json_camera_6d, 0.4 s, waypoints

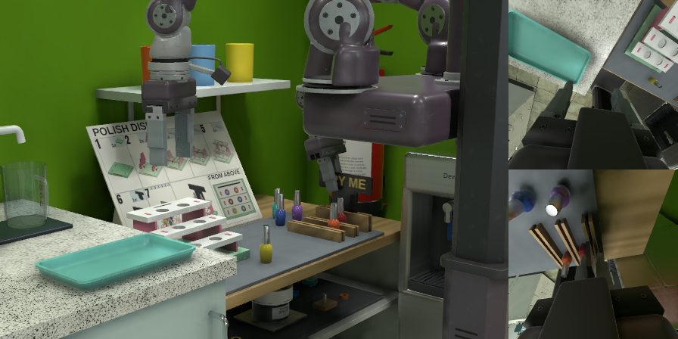R 194 40 1837, 24 97 -3, 66 -14 73, 15. L -136 -26 1263, 0 98 19, 41 -18 90, 73. Base. Camera 493, 0 -98 -19
{"right": {"position": [0.194, 0.040, 1.837], "rotation": [-0.708, 0.196, 0.678, 0.664, -0.142, 0.734], "gripper": 0.015}, "left": {"position": [-0.136, -0.026, 1.263], "rotation": [-0.913, -0.078, 0.401, 0.408, -0.177, 0.895], "gripper": 0.073}, "base": [0.000, 0.000, 0.000]}

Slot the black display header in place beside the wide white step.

{"right": {"position": [0.193, 0.032, 1.836], "rotation": [-0.708, 0.196, 0.678, 0.664, -0.142, 0.734], "gripper": 0.000}, "left": {"position": [-0.136, -0.026, 1.263], "rotation": [-0.913, -0.078, 0.401, 0.408, -0.177, 0.895], "gripper": 0.073}, "base": [0.000, 0.000, 0.000]}
